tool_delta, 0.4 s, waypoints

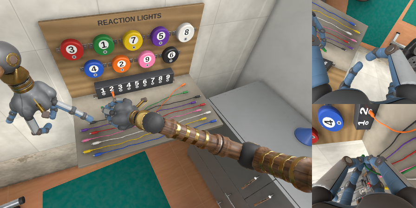R -195 697 544, -74 42 53, -17 64 -75, 2, tips 0 -10 179, 10 0 180, 0 11 179, -11 1 180. L -356 586 392, 7 100 -1, 0 -1 -100, 19, tips 0 20 163, 146 0 158, -1 -19 162, -146 0 158. Base. Camera 821, 3 77 64, 100 -4 0

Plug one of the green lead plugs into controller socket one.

R523508533528517512498t500510494i486500492m500486492r516499491 L455585498502493485501t500499500i499500501m500500500r499500500 B500500500
